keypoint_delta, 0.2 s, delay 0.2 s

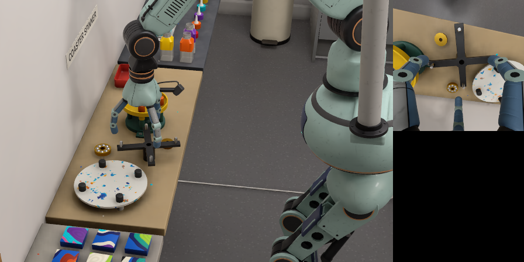R -117 952 1363, -1 100 0, -45 0 -89, 124, tips 0 -70 147, 60 35 147, -60 35 147. Base. Camera 1840, 1 57 82, 100 -2 0

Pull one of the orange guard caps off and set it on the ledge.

R508480530510501461489500542t500510500i484491500m515491500 B500500500
